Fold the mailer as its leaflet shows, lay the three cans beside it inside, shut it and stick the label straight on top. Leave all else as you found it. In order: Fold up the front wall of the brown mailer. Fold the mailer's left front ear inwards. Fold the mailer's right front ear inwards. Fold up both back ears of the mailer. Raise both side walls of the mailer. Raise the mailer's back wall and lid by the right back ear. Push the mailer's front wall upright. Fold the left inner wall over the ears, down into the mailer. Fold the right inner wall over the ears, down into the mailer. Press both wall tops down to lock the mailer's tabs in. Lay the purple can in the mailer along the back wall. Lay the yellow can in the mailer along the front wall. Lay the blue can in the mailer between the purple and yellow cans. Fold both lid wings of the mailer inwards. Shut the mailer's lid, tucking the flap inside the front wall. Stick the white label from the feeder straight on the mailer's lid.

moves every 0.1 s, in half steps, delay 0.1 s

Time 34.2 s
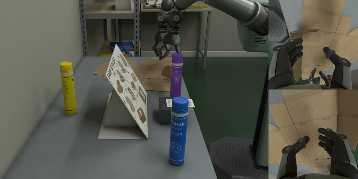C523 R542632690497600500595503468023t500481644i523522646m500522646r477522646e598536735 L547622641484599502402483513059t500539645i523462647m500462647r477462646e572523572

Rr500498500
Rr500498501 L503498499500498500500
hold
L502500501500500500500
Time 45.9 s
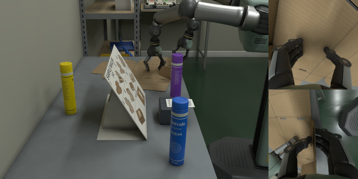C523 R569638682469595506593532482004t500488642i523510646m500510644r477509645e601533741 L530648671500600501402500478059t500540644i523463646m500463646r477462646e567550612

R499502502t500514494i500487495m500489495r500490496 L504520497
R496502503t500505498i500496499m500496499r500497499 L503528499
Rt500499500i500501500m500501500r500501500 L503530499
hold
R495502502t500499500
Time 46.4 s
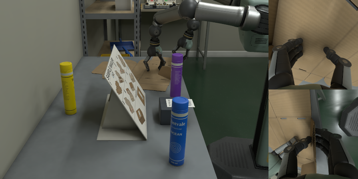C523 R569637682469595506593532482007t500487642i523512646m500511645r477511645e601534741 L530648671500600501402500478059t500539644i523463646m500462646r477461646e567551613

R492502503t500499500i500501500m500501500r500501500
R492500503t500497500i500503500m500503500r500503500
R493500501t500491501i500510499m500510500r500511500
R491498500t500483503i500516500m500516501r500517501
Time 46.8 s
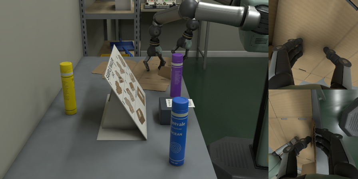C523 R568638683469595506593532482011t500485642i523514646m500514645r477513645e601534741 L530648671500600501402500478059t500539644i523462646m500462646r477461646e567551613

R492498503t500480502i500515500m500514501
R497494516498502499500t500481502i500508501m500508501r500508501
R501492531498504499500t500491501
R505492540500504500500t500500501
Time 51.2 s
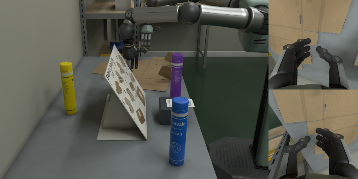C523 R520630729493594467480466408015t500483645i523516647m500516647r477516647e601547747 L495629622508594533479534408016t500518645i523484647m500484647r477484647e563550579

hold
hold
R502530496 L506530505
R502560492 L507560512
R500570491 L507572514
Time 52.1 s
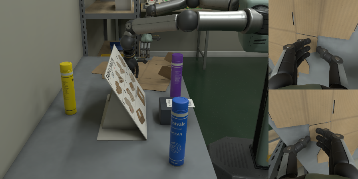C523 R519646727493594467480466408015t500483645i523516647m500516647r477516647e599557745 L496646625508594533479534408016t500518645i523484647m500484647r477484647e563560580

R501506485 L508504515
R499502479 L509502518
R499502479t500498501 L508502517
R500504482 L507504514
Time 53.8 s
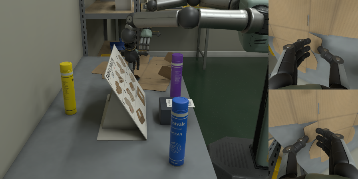C523 R517633720490591460480459411020t500478646i523516647m500516647r477516647e600552747 L498633632509591540480541411019t500521646i523484647m500484647r477484647e563554579

R494474453486498502500t500512496 L515476543515500496500t500489496
R493484446483498503500t500510497 L516484550519502493500
R491494440476500504500e499520502 L516494554523502493500
R491504440469500505500t500499501e499532511 L517502559529500494500t500501501
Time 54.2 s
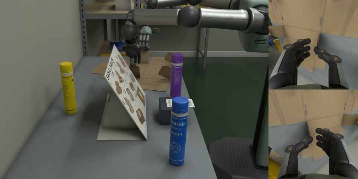C523 R515628709488585449481448417006t500493641i523516647m500516647r477516647e600553747 L500628642512585551481553417007t500508641i523484647m500484647r477484647e563555578

R491512438465500508500t500495503 L519510558535500492500t500504503
R491524440465500508500t500492504 L517524557535500492500t500507504
R491538445467500509500t500490504 L517538552533500491500t500509504
R493550455475500506500t500488505 L515550543525500494500t500511504
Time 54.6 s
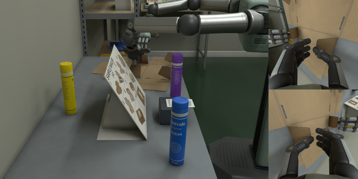C523 R512632697484570430485428432010t500489643i523516647m500516647r477516647e601564749 L503632655516570570484572432009t500511643i523484647m500484647r477484647e563566577

R496548463485500504500t500491503 L512548535517500497500t500509503
R499526478492500503500t500493502 L508526519t500507502
R504504495497500501500t500495501 L507504503t500506502
R507476512503500499500t500496501 L502476487497500501500t500504501
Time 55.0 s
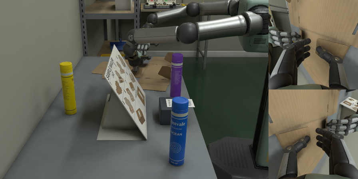C523 R511639692483564425486423437017t500481646i523516647m500516647r477516647e600570747 L504639660517564575485577437017t500519646i523484647m500484647r477484647e563572578

R510456525507500499500 L498456472492500503500t500503500
R512450536514500498500t500499500 L496450463485500504500
R512450541520500496500t500501500 L496452456480500504500t500499499
R512444541525500494500t500503499 L496444456475500506500t500497499
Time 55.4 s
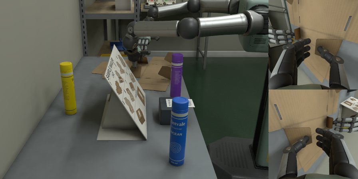C523 R513629699484572432485430430019t500479646i523516647m500516647r477516647e602561750 L503629652515572568484570430020t500521646i523484647m500484647r477484647e563563575

R515440543530500492500 L497440454471500506500
R530448554533500491500t500503499 L503450437468500507500
R546466571532500493500 L512466417468500507500t500498500e510436478
R561484582530500492500 L521486399469500505500e515444454
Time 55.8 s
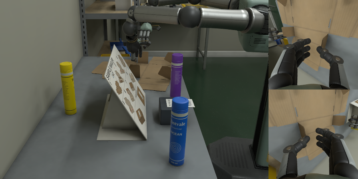C523 R519620712488586450481449416017t500482645i523516647m500516647r477516647e604547752 L502619638511586550481551416017t500519645i523484647m500484647r477484647e564549571

R572500582528500493500 L528500394473500505500
R581518576520500494500 L538518396480500504500
R587530568512498497500e560500561 L551530400488500503500
R592538559508498497500 L559538408493500501500
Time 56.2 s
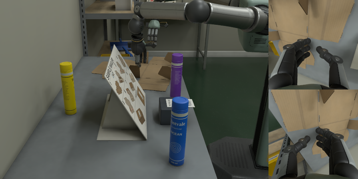C523 R535623729491593464480463409016t500482645i523516647m500516647r477516647e616544764 L510623615508593536480537409016t500518645i523484647m500484647r477484647e570546553

R592540553 L561538414496500500500
R582536546503500499500 L554536424496502500500
R564528537 L544528439
R534514518 L523516469
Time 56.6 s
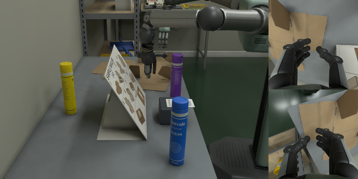C523 R552631739492594466480465408016t500482645i523516647m500516647r477516647e631548776 L521630599507594534479534409016t500518645i523484647m500484647r477484647e578550536

R513506506 L508506488
hold
hold
hold
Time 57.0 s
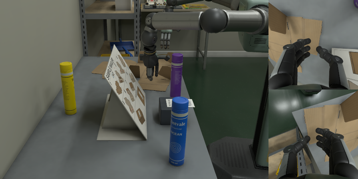C523 R553632740492594466479466408016t500482645i523516647m500516647r477516647e632549777 L522632598508594534479534409016t500518645i523484647m500484647r477484647e579550535

hold
R503496499
R502496501 L500496500
hold
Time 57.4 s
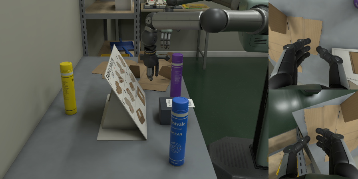C523 R554631740492594466480466408016t500482645i523516647m500516647r477516647e632548777 L522631598508594533479534409016t500518645i523484647m500484647r477484647e579550535

hold
hold
R501526498 L500526500
R501554498 L499554502
R499562497 L499562502
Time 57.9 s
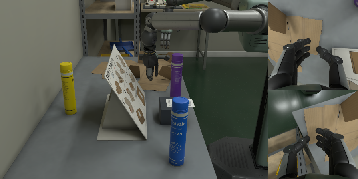C523 R554635740492594466480465408016t500482645i523516647m500516647r477516647e631551776 L521635598508594533479534409016t500518645i523484647m500484647r477484647e578553536

R498550499 L498550504e490516511
R501538498e486512491 L503538504
R503528495 L505526504
R502514487 L506516507
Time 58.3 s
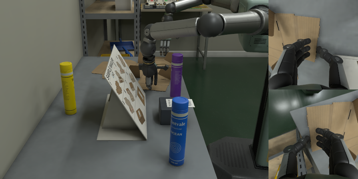C523 R553645740493594466479466408016t500482645i523516647m500516647r477516647e630554776 L521645599508594533479534409016t500518645i523484647m500484647r477484647e577555537

R500504482 L504504515
R498502481 L506500520
R498502481 L507500519
L505502513
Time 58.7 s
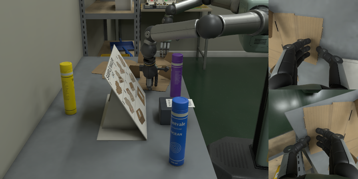C523 R552647737492594467479466408016t500482645i523516647m500516647r477516647e628555775 L522646602507594533479534408017t500519645i523484647m500484647r477484647e576556538

R499506488t500501500 L505504509t500498499
Lt500496499
Rt500503500 Lt500495499
R501506494t500504500 L504504506
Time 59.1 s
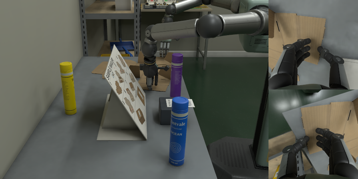C523 R552646736492594468479467408019t500480645i523516647m500516647r477516647e628555775 L522646602507594533479533408020t500521646i523484647m500484647r477484647e576556539

R500498491 L505494509t500493499
R499486488t500505499 L506480512503500499500t500493498
R500476487496500500500t500506499 L505464513507500499500t500491498
R500466487493500501500t500509498 L506454516510500498500t500489497
R499460484489498504500t500511497 L508452521512500497500t500487496
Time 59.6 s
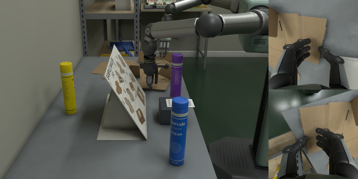C523 R552644735493594467479466409023t500475647i523516647m500516647r477516647e629553775 L522642603508594534480535409022t500524647i523484647m500484647r477484647e577555537

R499460479489498504500t500514496 L510454527515502496500
R497464474488498503500t500515495 L510460536517502497500t500485495
R494468471486500502500t500517495 L511470538515502496500t500484495
R493470463485500504500t500518494 L510484531512502497500t500484495
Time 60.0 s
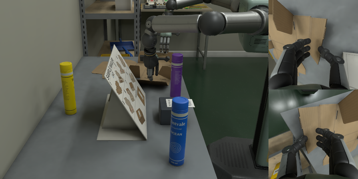C523 R552635733491592461479460411024t500474647i523516647m500516647r477516647e630551776 L523632608509590542480543412019t500521645i523484647m500484647r477484647e578553537

R494478462488498503500t500519494 Lt500488496
R496486480493500501500t500503499 Lt500501501
Rt500495502 Lt500508503
R504496500497500501500t500492503
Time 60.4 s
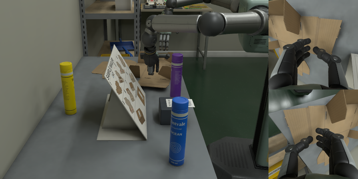C523 R550632727490589455480454413008t500491642i523516647m500516647r477516647e630552776 L523631611511589545480547414007t500508642i523484647m500484647r477484647e578554536

Lt500507502
R502496501t500495501i500501500m500501500r500501500 L503496499i500499500r500499500
R504478506t500494500i500505500m500504500r500504500 L499478493t500506501i500496500m500496500r500496500
R506464516t500491500i500508500m500508500r500508500 L497466483t500509501i500492500m500493500r500492500e502478501
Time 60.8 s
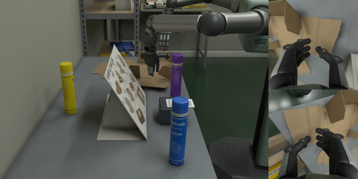C523 R550631728490588454480453414016t500483645i523516647m500516647r477516647e631551776 L524630611511588546480547414015t500517645i523484647m500484647r477484647e578553536

R510486527t500491500i500508500m500508500r500508500 L496486471t500509501i500492500m500492500r500492500
R512520536 L496520463t500507500
R511540543 L492538456
R509540542 L492540456
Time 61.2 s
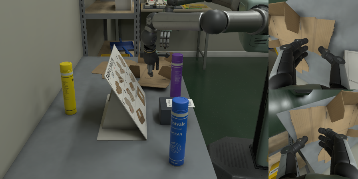C523 R552629733490588454481453414031t500475645i523524647m500524647r477524647e633551777 L523629605510588546480547414030t500525645i523477647m500477647r477476647e579552535

R512538541 L491538458
R512532535e503506504 L495532464
R509520522 L498520477
hold
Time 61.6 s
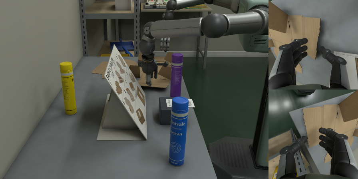C523 R554638742490588454480453414034t500473645i523525647m500525647r477525647e635554779 L520638596511588546480547414034t500527645i523476647m500475647r477475647e580555533

R502500501
hold
L503498499
hold
R501506494504500500500t500503500i500496500m500496500r500496500 L504502506488500503500t500496500i500505500m500504500r500504500
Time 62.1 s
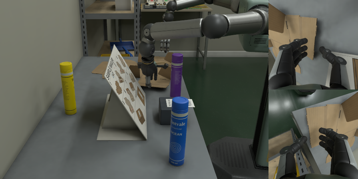C523 R554639743490588454481453414034t500473645i523525647m500525647r477525647e635554779 L520638595511588546480547414034t500527645i523475647m500475647r477475647e580555533

R501522485510500498500t500505500i500495500m500495500r500495500 L507510519463500509500t500495500i500506500m500506500r500506500
R501534483512500497500i500495500m500495500r500495500 L510518527453500511500t500495500i500506500
R501538489t500505500i500495500m500495500r500495500 L508524526460500510500t500495500i500505500m500506500r500506500
R500528491t500505500i500495500m500495500r500495500 L505530518472500507500t500495500
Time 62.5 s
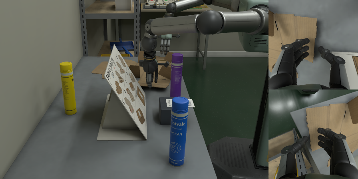C523 R553645740491591460480459411024t500478645i523520647m500520647r477520647e632555777 L521643599504598519478520404023t500522645i523482647m500481647r477481647e575552542

R498512486t500505500 L505532509488500503500t500494498i500504499m500504499r500504499
R498502481t500505499i500497499m500497499r500497499 L505524504t500499500i500501500m500501500r500501500
R500500482t500511496i500493498m500493498r500493498 L506510507503500499500t500499500
R500500487t500500501i500499500m500499500r500499500 L503500512507500499500
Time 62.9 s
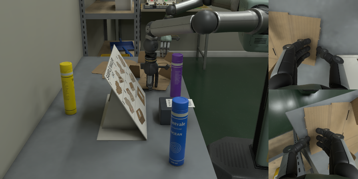C523 R553647738491592461480460411013t500484644i523515646m500515646r477515646e631556777 L522648601504599514478515404018t500519645i523484647m500484647r477484647e573554545

R501500489i500501501m500501501r500501501 L504498515512500499500t500498500
R500498491t500496502i500503501r500503501 L504500511517500497500
R500500491 L503500508520500494500e507508486
R500502491 L504502506522500495500t500493499
